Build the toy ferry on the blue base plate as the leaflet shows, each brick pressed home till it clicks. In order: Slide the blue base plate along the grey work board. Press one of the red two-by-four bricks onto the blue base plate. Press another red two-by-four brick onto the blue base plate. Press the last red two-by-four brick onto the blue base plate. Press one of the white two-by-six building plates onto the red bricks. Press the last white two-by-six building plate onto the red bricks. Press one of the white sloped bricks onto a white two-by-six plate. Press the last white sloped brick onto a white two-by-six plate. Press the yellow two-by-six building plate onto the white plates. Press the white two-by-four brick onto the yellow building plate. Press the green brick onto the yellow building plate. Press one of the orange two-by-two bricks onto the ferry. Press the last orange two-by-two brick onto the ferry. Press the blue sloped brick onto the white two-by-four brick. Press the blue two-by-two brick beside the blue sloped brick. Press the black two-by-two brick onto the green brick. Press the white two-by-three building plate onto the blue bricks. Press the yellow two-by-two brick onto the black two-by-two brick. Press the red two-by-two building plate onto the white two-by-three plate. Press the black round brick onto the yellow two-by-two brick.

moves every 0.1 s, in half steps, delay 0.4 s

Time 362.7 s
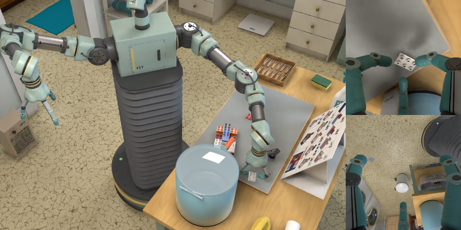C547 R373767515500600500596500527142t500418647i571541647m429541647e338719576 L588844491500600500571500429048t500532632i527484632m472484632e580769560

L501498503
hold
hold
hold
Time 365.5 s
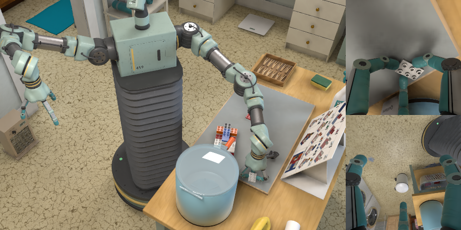C547 R373767515500600500596500527142t500418647i571541647m429541647e338719575 L588849491500600500571500430030t500526632i514492632m477487632e579772560

Lt500494498
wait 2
L518484520
L533468540
L542448573500498500500
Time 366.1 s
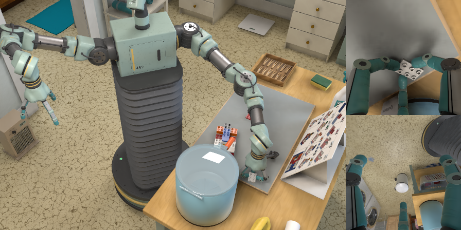C547 R373767515500600500596500527142t500418647i571541647m429541647e338719575 L588849491500600500571500430028t500525633i513492631m478486632e579772560

L534436599500496500500
L514430621t500494497m507507496
L490430631500494500500t500494496m508507495
L465436636502494501500t500493495i496503497m509508494
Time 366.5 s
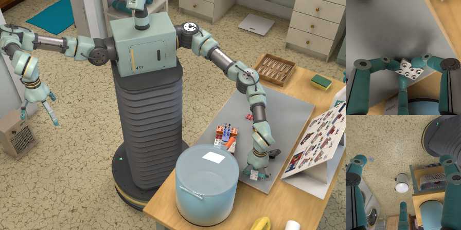C547 R373767515500600500596500527142t500418647i571541647m429541647e338719575 L591846495500600500571500430028t500525633i513492631m478486633e583771562

L446440635502494501500t500492495
L428448630502494501500
L413456620502494501500i496503498
L398470600m509509494
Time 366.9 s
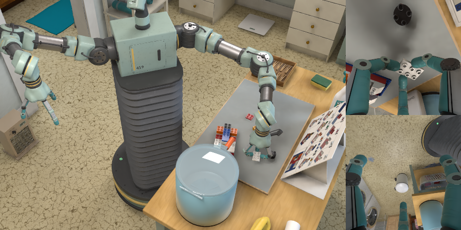C547 R374767515500600500596500527142t500418647i571541647m429541647e338719576 L594835514501600499573499432028t500525633i513492631m478486633e599763581

L389484574501496503500
L399498542
L418508514
L447510500502498501500
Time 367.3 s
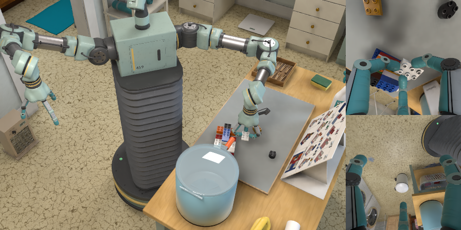C547 R374767515500600500596500527142t500418647i571541647m429541647e338719575 L582826535501600499575499434028t500525633i513492631m478486633e608758599

hold
hold
L501498503502500501500
hold
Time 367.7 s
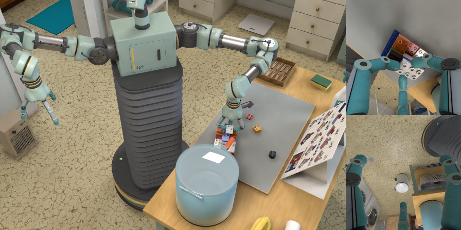C547 R373767515500600500596500527142t500418647i571541647m429541647e338719575 L564826542500600499576500435028t500525633i513492631m478486633e608759598

hold
hold
L499498502
Li497502498m509510493
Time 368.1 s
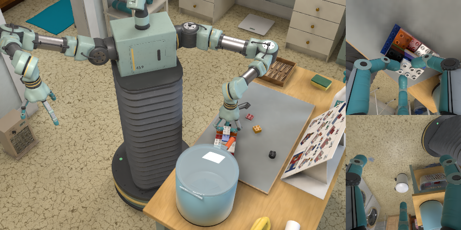C547 R374767515500600500596500527142t500418647i571541647m429541647e338719575 L563827542500600500577500436028t500525633i513492631m478486633e607759597

L499500502500502500500
L502504501500506500500
L503506499
L503508499
L500504500500502500500
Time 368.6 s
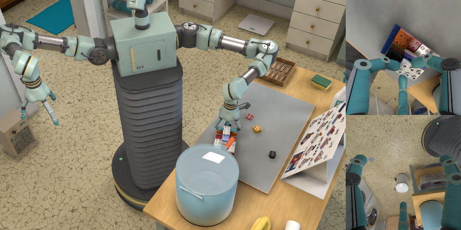C547 R373767515500600500596500527142t500418647i571541647m429541647e338719575 L563827542500600501577501436028t500525633i513492631m478486633e607759596

Li497502499m508510493
L500498500
L502498501
hold
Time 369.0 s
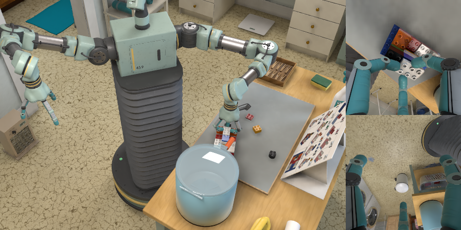C547 R373767515500600500596500527142t500418647i571541647m429541647e338719575 L564828542500600501575501434028t500525633i513492631m478486633e607760596

L502500504
L499500504
Lt500492495i498501499m508511493
hold
